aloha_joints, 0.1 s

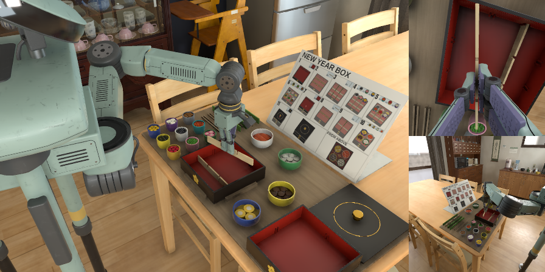R joints -86 108 84 123 72 85 24, 592 145 813, 0 1 -100, -88 -47 0, 3. Torso joints 544. Base. Camera 241 -670 1523, 25 76 -60, 94 -34 -3
[-1.495, 1.886, 1.460, 2.147, 1.251, 1.492, 0.423, 0.03, 0.544, 0.000, 0.000, 0.000]

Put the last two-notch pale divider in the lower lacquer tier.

[-1.490, 1.878, 1.474, 2.163, 1.264, 1.475, 0.403, 0.00, 0.544, 0.000, 0.000, 0.000]
